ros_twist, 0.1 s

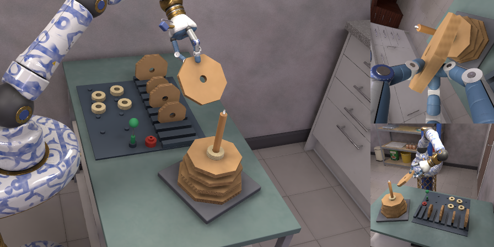R 609 91 377, 13 -79 -60, -1 60 -80, 8, tips 0 -19 146, 6 6 144, -6 6 144. Base. Camera 43 -947 1091, 37 68 -63, 91 -39 11

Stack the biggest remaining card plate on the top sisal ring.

twist: {linear: {x: 0.008, y: -0.069, z: 0.098}, angular: {x: -0.67, y: -0.08, z: 0.08}}
gripper: {position: 0.000}
thumb: {thumb_x: 0.000, thumb_y: 0.000, thumb_z: 0.000}
index: {index_x: 0.000, index_y: 0.000, index_z: 0.000}
middle: {middle_x: 0.000, middle_y: 0.000, middle_z: 0.000}
cmd_vel: {linear: {x: 0.000, y: 0.000}, angular: {z: 0.00}}
